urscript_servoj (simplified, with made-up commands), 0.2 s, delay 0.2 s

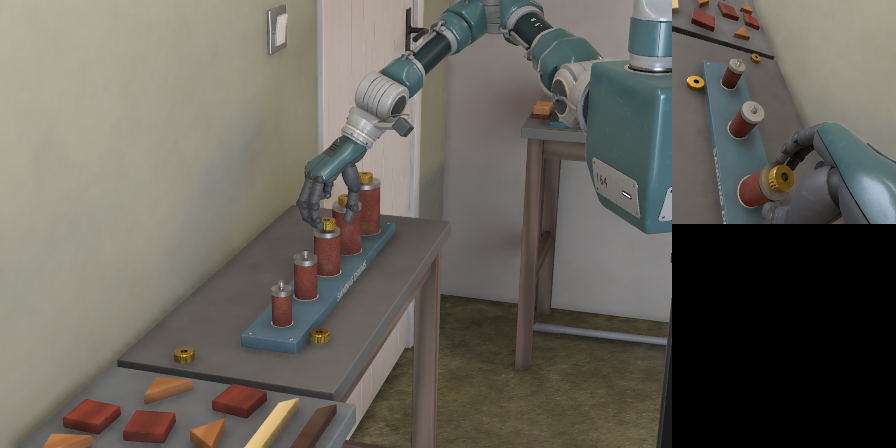R joints -4 108 -14 124 76 -31 31, 446 -322 117, 0 0 -100, 97 24 0, 44, tips 15 18 124, 23 76 125, 6 77 125, -10 40 66, -22 39 60. Torso joints 666. Base. Camera 896 1414 752, -24 -91 -34, -97 25 0
servoj([-0.0689, 1.8926, -0.2484, 2.1607, 1.3226, -0.5370, 0.5488])
rq_move(139)
set_thumb([0.015, 0.018, 0.124])
set_index([0.023, 0.076, 0.125])
set_middle([0.006, 0.077, 0.125])
set_ring([-0.010, 0.040, 0.066])
set_little([-0.022, 0.039, 0.060])
set_torso([0.666])
set_base([0.000, 0.000, 0.0000])

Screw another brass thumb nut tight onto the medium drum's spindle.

servoj([0.0512, 1.9704, -0.4400, 2.1348, 1.4680, -0.4225, 0.3932])
rq_move(170)
set_thumb([0.015, 0.017, 0.125])
set_index([0.024, 0.075, 0.125])
set_middle([0.006, 0.076, 0.125])
set_ring([-0.010, 0.040, 0.065])
set_base([0.000, 0.000, 0.0011])
